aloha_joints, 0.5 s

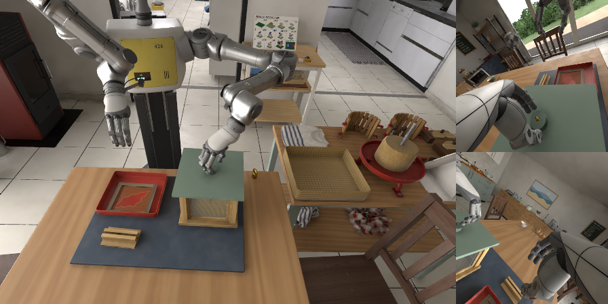R joints 136 46 -125 134 -131 63 -48, 536 -119 326, 32 -1 -95, 95 -2 32, 49, tips 13 18 134, 25 83 136, 7 83 136, -12 84 132. L joints 69 64 -64 110 96 -51 -6, 634 150 247, -5 -6 -100, -42 91 -3, 41, tips 14 -21 134, 25 -78 135, 7 -79 135, -11 -76 131. Torso joints 718. Base. Camera 1247 -18 859, -71 25 -66, 29 95 6
[1.211, 1.109, -1.124, 1.927, 1.675, -0.889, -0.108, 0.40, 0.014, -0.021, 0.134, 0.025, -0.078, 0.135, 0.007, -0.079, 0.135, -0.011, -0.076, 0.131, 2.366, 0.808, -2.181, 2.346, -2.289, 1.094, -0.839, 0.47, 0.013, 0.018, 0.134, 0.025, 0.083, 0.136, 0.007, 0.083, 0.136, -0.012, 0.084, 0.132, 0.718, 0.000, 0.000, 0.000]

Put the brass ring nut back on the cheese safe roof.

[1.113, 1.405, -1.089, 2.161, 1.618, -0.797, -0.241, 0.39, 0.014, -0.022, 0.134, 0.024, -0.079, 0.135, 0.006, -0.079, 0.135, -0.011, -0.080, 0.131, 2.360, 0.805, -2.181, 2.346, -2.295, 1.097, -0.834, 0.47, 0.013, 0.019, 0.134, 0.025, 0.083, 0.136, 0.007, 0.083, 0.136, -0.012, 0.084, 0.132, 0.720, 0.000, 0.000, 0.000]
